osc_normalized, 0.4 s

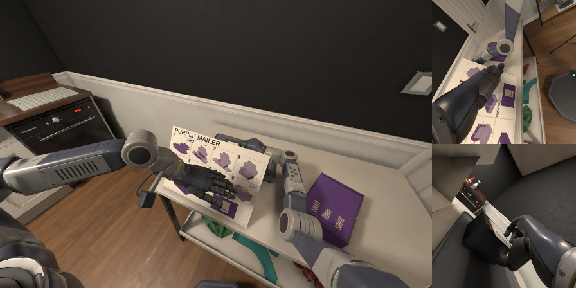R 714 -110 74, 53 51 -67, 26 66 71, 13, tips 18 27 107, 18 66 108, 6 43 74, -10 40 66, -21 39 59. L 343 64 198, 0 0 -100, -12 99 0, 30, tips 55 -104 74, 27 -144 97, 4 -153 102, -17 -145 97, -40 -123 85. Base. Head 3 40. Camera 119 5 615, 76 4 -65, 5 -100 0

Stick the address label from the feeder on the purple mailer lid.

[0.000, 0.000, 0.000, 0.000, 0.000, 0.000, 0.88, 0.000, 0.034, 0.000, -0.001, -0.030, 0.000, 0.000, 0.000, 0.000, 0.000, 0.000, 0.000, 0.000, 0.000, 0.000, 0.000, 0.000, 0.000, 0.000, 0.000, 0.000, 0.38, 0.000, 0.000, 0.000, 0.000, 0.000, 0.000, 0.000, 0.000, 0.000, 0.000, 0.000, 0.000, 0.000, 0.000, 0.000, 0.000, 0.000, 0.000, 0.000, 0.000]
